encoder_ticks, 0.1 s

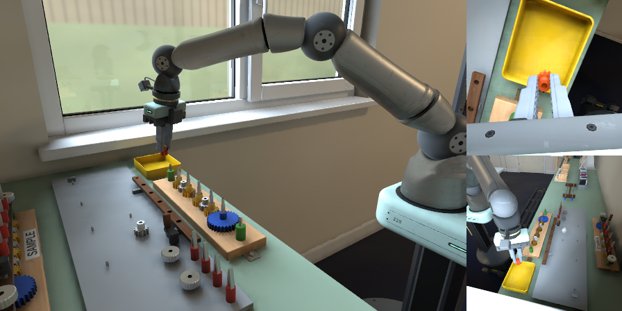R joints 33 49 -14 57 7 67 22, 566 -462 882, 7 -15 -99, -91 -41 0, 13. Torso joints 385. Camera 863 333 1143, -52 -79 -33, -84 55 0
2428,2606,1891,2692,2126,2805,2293,13,385

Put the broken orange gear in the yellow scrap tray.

2432,2608,1896,2704,2127,2784,2279,0,386
